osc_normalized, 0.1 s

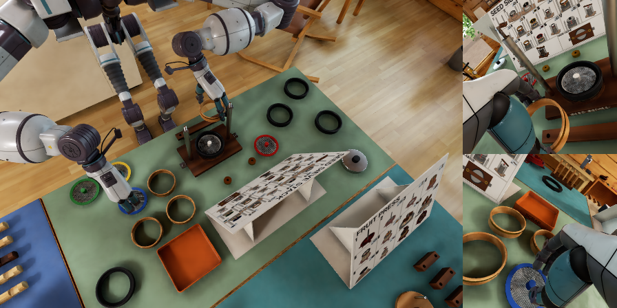R 748 -249 57, 0 0 -100, 100 8 -1, 31, tips 21 32 153, 34 83 154, 9 83 154. L 577 164 94, 0 0 -100, -92 -40 0, 94, tips 22 -5 154, 33 -120 156, 9 -118 154. Base. Camera 1147 -133 937, -37 27 -89, 51 86 5

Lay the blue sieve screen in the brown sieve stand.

[0.000, 0.000, 0.000, 0.000, 0.000, 0.000, 0.49, 0.000, 0.000, 0.000, 0.000, 0.000, 0.000, 0.000, 0.000, 0.000, 0.078, -0.113, 0.021, -0.001, -0.001, -0.095, -0.33, 0.000, 0.000, 0.000, 0.000, 0.000, 0.000, 0.000, 0.000, 0.000, 0.000, 0.000, 0.000]
